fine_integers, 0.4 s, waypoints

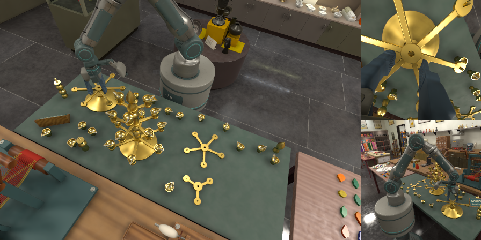R 439 -261 98, -6 8 -99, -67 73 10, 57. Base. Camera 869 425 878, -53 -26 -81, -54 83 9
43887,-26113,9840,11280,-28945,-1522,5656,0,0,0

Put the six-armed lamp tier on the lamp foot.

43978,-26367,9094,11057,-28818,-1059,4686,22,25,0
